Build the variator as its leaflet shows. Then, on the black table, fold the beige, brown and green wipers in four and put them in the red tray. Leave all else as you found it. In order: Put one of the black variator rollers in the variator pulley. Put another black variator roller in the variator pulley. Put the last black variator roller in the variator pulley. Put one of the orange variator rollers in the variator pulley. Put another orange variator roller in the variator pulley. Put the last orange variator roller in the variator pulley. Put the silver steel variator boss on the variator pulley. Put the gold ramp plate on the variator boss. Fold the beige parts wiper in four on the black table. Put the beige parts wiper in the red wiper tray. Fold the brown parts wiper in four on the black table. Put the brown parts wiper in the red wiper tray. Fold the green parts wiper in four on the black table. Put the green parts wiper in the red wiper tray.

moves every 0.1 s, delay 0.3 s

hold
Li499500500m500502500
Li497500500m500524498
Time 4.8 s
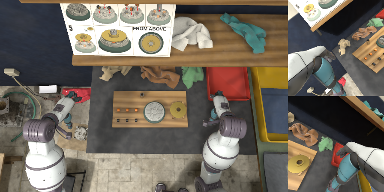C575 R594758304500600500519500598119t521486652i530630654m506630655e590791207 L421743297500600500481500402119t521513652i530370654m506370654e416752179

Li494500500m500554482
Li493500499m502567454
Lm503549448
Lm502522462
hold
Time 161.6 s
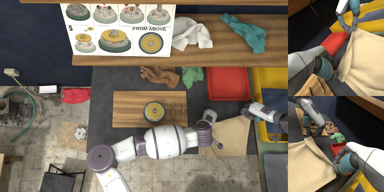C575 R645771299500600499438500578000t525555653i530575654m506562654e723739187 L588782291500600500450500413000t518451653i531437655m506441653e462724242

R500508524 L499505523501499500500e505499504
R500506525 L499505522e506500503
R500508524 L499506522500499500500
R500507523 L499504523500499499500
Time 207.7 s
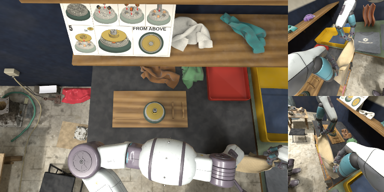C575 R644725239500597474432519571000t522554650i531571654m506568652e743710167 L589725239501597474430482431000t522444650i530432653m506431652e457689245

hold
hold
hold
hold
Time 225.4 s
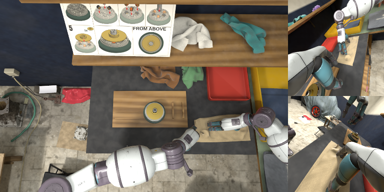C575 R619796285498600500400498497119t521486652i530628654m506629654e710746198 L558762264501600500430501429059t522482653i530402654m506402655e428701214

Rt501508502m501495501
Rt501508503i500496501m500496501
Rt500508502i500499500m500499500
Rt500511503i500498501m500498501
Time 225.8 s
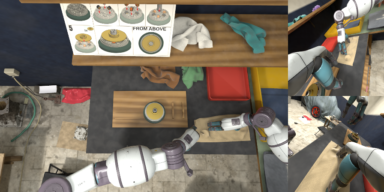C575 R619796285498600500400498497119t521486651i530628654m506628654e710746198 L558762264500600500430501429059t522482653i530402654m506402655e428701214

Rt500513502i500497501m500497500
Rt500515503i500495502
Rt501520503i500492502m500494501
Rt501523503i500490502m500493501
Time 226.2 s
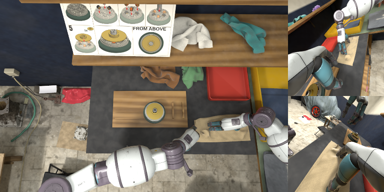C575 R619795285498600500400498497117t521489652i530625655m506628654e710746198 L558762264501600500430501429059t522482653i530402654m506402655e428701214

Rt501523503i500491502
Rt501519501i500494501m500496500
Rt501516500i500496500m500497500
hold
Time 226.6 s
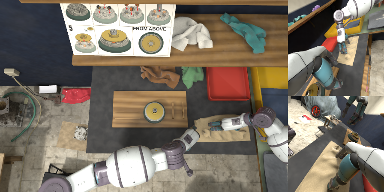C575 R619795285498600500400498497097t521501655i529616657m506622655e710746199 L558762264500600500430501429059t522482653i530402654m506402655e428701214

Rt501513500i500497499m500497500
Rt501512500i500498499m500497500
Rt501511499i500498498m500497499
Rt502511499m500497499
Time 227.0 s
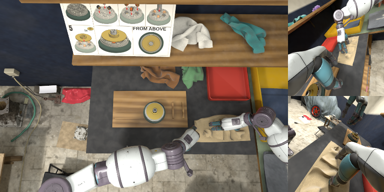C575 R619795285498600500400498497082t521511655i529609659m506618655e710746199 L558762264501600500430501429059t522482653i530402654m506402655e428701213

Rt502511499i500497498m500497500
Rt502514498i500494498m500494500
Rt502512499m500494500
Rt501510498m500494499
Ri501496499m500493500
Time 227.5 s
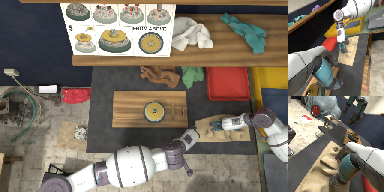C575 R619795285499600500400499497075t521515654i529607657m506614654e710746199 L558762264500600500430501429059t522482653i530402654m506402655e428701214

Rt501505499
Rt501500500i501499499m500497500
Rt500493501i500504500m500502500
Rt500489501i500506500m500504500
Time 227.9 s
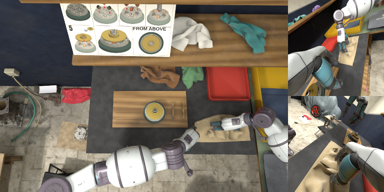C575 R619795285499600500400499497063t521521653i529602655m506606654e710746199 L558762264500600500430501429059t522482653i530402654m506402655e428701213

Rt500488501i500506500
Rt501487500
Rt501487500
Rt501486500
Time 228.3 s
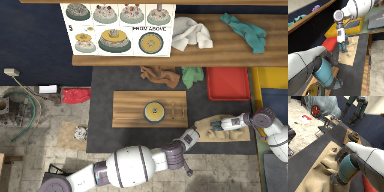C575 R619795285499600500400499497065t521519653i530604655m506605654e710746199 L558762264501600500430501429059t522482653i530402654m506402655e428701213

Rt501488500
Rt501489500
Rt501497500i500499500m500498500
Rt501502500m500499500
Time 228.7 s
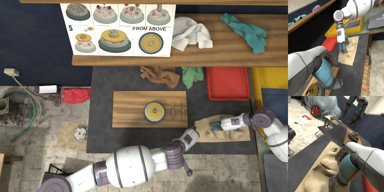C575 R618795285499600500400499497074t521512653i530607655m506607654e710746199 L558762264501600500430501429059t522482653i530402654m506402655e428701213

Rt501508500i500495500m500498500
Rt501514500i500492500m500496500
Rt501517499i500490499m500494499
Rt501516499i500492499m500494499
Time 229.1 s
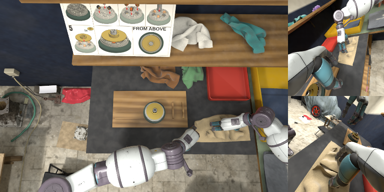C575 R619795285499600500400499497077t521509653i530606655m506606654e710746199 L558762264501600500430501429059t522482653i530402654m506402655e428701214

Rt501513499m500495500
Rt501508499m500496500
Rt501505500
hold
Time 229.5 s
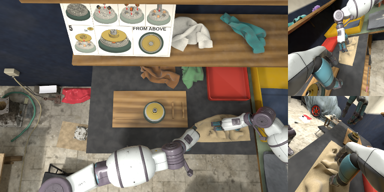C575 R620795285499600501400499497061t521517653i530597654m506601654e710746199 L558762264500600500430501429059t522482653i530402654m506402655e428701214

Rt500503501i500500501
Rm500499501
Rt500502500
hold
R500506500i500501500
Rt500501500i500502500m500501500
R500505501t500499500i500504500m500503500
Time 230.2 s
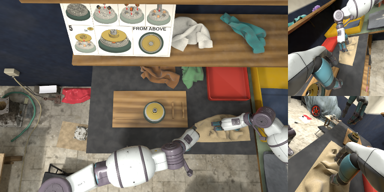C575 R619795285499600500400499497057t521518653i530595655m506596655e710746199 L558762264501600500430501429059t522482653i530402654m506402655e428701213

Rt500496500i500506500m500505500
R500505502t500498500i500503500m500503500
R500505502t500494501i500505500m500505500
R501505502t499496501i500502500m500502500
R501505502t498492500i500505500m500505500
Rt498494500i500501500m500501500
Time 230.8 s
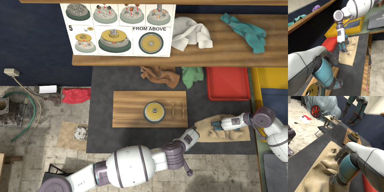C575 R619795285499600500400499497063t522517653i530600655m506600655e709746199 L558762264501600500430501429059t522482653i530402654m506402655e428701213

R502505502t497490500i500504500m500504500e501499499
R502505502t497492500i500501500m500501500
R502505502t497488500i500505500m500505500
R501505502t498492499i500502500m500502500
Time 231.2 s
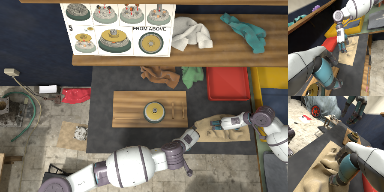C575 R619795286498600500400498498069t523514653i530604655m506604655e709746199 L558762264501600500430501429059t522482653i530402654m506402655e428701213

Rt498489499i500505500m500505500
R502505502i500502500m500502500
R502505502t498488499i500505500m500506500
R502504502t499493499i500502500m500503500
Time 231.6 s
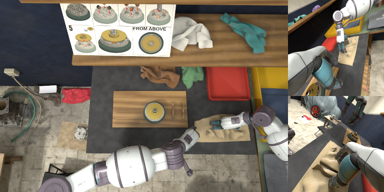C575 R619795286498600500400498498078t522509654i530607655m506608655e709745200 L558762264501600500430501429059t522482653i530402654m506402655e428701213

R502504502t499491499i500505500m499507500
Rt500495500
R501504501t500493500i500506500m499509500
Rt500492500i500507500m500511500
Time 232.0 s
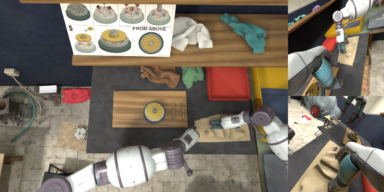C575 R619795287498600500400498497092t520499653i530611655m506611654e709745200 L558762264501600500430501429059t522482653i530402654m506402655e428701214

Rm500510500
Rt500494499
Rt501498500m500501500
Rt501508502i499495501m500496500
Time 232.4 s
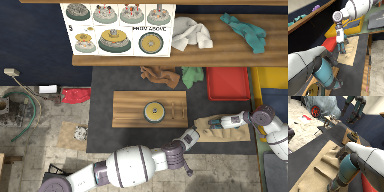C575 R619795287498600500400498497104t520494653i530618655m505620655e709745200 L558762264501600500430501429059t522482653i530402654m506402655e428701213

Rt501516503i499490501m500493500
Rt501522503i499486501m500491500
Ri500490501
Rt502514501i500497500m500497500
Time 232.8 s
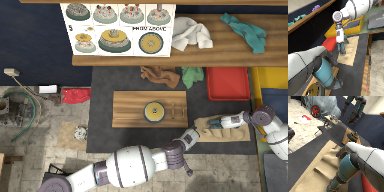C575 R619795287498600500400498497110t520492653i530620655m505625654e709745200 L558762264501600500430501429059t522482653i530402654m506402655e428701213

Rt501506500i500502500
Rt501502499i500504499m500501500
Rt501497500i500509500m500504500
Rt501491499i501514499m500508500
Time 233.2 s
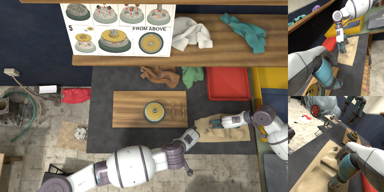C575 R620795287499600501400499497089t520503655i529608656m505616654e709745200 L558762264500600500430500429059t522482653i530402654m506402655e428701214

Rt501490499i501513499m500508500
Rt501489498
Rt501490498
Rt501489497i500503500m500503500
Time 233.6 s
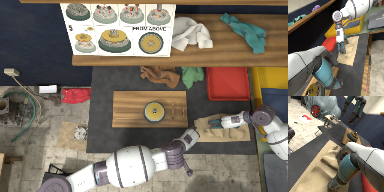C575 R619795287499600500400499497102t521499655i530620656m505622655e708745201 L558762264501600500430501429059t522482653i530402654m506402655e428701213

Rt501490497
Rt501492498
Rm501502500
Rt501496498i500503499m501505500
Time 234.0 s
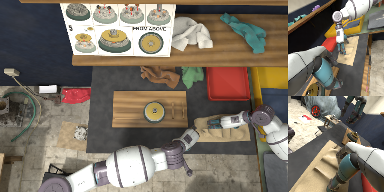C575 R619795287498600500400498497116t521490653i530626655m505626654e709745201 L558762264501600500430501429059t522482653i530402654m506402655e428701213

Rt501498499
Rt501500500m500505500
hold
Rt500502501
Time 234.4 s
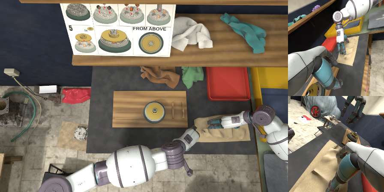C575 R619796287497600500400497497119t522481650i530628654m506629654e709746200 L558762264501600500430501429059t522482653i530402654m506402655e428701214

Rt500503502
R500500500t500504502
R500497500t500505502
R500492500t500505502
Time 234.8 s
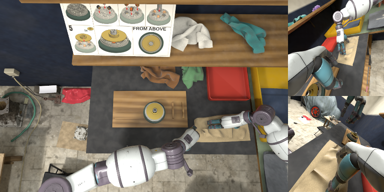C575 R619796287497600500400497497119t522481650i530629654m506632654e709745200 L558762264500600500430501429059t522482653i530402654m506402655e428701213

R500487500m500498500
R500487500t500504501i500496501m500494500
R500491500t499505501i500495501m500493500
R500495500t499508501i500495501
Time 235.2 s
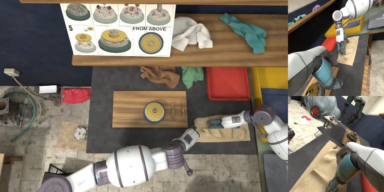C575 R619794287497600500400497497119t522487652i530629654m506632654e709745200 L558762264500600500430500429059t522482653i530402654m506402655e428701213

Ri500500499m500495500
Ri500503498m500495500
Ri500505498m500495500
Ri500505498
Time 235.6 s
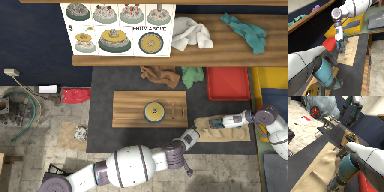C575 R619790287497600500400497497106t521495653i530618657m506625654e709744201 L558762264501600500430500429059t522482653i530402654m506402655e428701213

Ri500505498
Rt500503500i500508498m500499500
R501500500t500501500i500509498m500498500 L502501500t500496500i500502500m500502500
R503499500t500501500i500504498 L509505503500499500500t500493500i500505500m500506500
R506499501i500500499 L517510507500498500500t500490500i500508500m500509500
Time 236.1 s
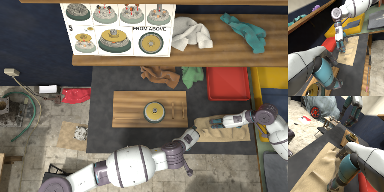C575 R619790287497600500400497497103t521496653i530618657m506620654e709744201 L558762264500600500430500429059t522482653i530402654m506402655e428701213

R509498502i500500499 L528517511500497500500t500495500i500510500m500505500e523513529
R511498503 L536521514500496500500t500497500i500505500m500505500
R511497503i500505498 L538523515500496500500t500497500i500505500m500504500
R511498502i500508498 L536523514500495500500m500504500
